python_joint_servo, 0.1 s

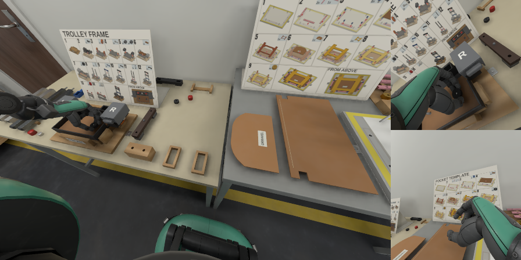R joints 3 40 40 117 108 -63 4, 471 -324 987, 26 84 -48, 90 -2 44, 17, tips 15 24 124, 15 69 126, 7 43 74, -10 40 66, -21 39 60. L joints -40 55 61 120 75 -65 -3, 390 496 825, -2 0 -100, -100 2 2, 18, tips 17 -31 124, 23 -64 124, 6 -65 125, -10 -40 62, -21 -39 55. Torso joints 157. Base. Head 14 40. Camera 183 20 1188, 57 19 -80, 24 -97 -6
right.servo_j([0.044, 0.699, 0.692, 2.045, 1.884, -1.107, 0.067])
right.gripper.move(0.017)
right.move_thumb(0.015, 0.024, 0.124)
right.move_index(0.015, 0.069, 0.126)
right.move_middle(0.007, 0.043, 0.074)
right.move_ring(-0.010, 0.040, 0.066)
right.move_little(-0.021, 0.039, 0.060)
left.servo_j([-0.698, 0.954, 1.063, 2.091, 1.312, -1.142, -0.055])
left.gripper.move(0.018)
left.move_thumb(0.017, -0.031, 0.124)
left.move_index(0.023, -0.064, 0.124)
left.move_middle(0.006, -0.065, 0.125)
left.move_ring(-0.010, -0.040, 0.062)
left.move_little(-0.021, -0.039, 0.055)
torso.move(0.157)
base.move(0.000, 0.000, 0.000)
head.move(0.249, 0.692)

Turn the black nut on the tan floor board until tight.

right.servo_j([0.045, 0.700, 0.692, 2.045, 1.883, -1.107, 0.067])
right.move_index(0.015, 0.069, 0.125)
right.move_middle(0.006, 0.043, 0.074)
right.move_little(-0.021, 0.039, 0.059)
left.servo_j([-0.654, 1.007, 1.043, 1.946, 1.582, -1.193, -0.519])
left.gripper.move(0.020)
left.move_thumb(0.017, -0.030, 0.124)
left.move_index(0.023, -0.066, 0.125)
left.move_middle(0.006, -0.066, 0.125)
left.move_ring(-0.010, -0.040, 0.063)
left.move_little(-0.021, -0.039, 0.057)
